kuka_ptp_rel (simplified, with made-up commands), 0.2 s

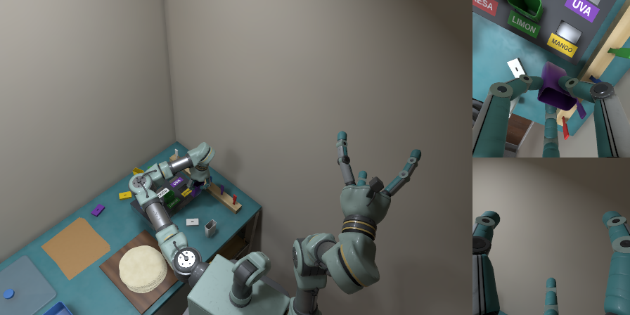R joints 164 -16 33 56 33 -147 165, 229 -145 982, 96 21 18, 27 -86 -44, 142, tips 0 -82 147, 71 41 147, -71 41 147. L joints 94 70 -84 101 -142 135 27, 433 463 170, -5 14 -99, 69 72 6, 27, tips 0 21 146, 18 -11 145, -20 -12 147. Torso joints 380. Base. Camera -350 -123 1533, 58 29 -76, 52 -85 7

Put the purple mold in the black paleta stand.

L: PTP_REL {A1 1.70, A2 0.28, A3 -2.80, A4 -6.87, A5 -2.92, A6 -0.88, A7 -6.27}
L: GRIP(11.7)
L: SET_thumb({thumb_x 0.0, thumb_y -4.0, thumb_z -1.8})
L: SET_index({index_x -4.2, index_y 1.2, index_z -2.4})
L: SET_middle({middle_x 3.6, middle_y 2.6, middle_z -3.0})
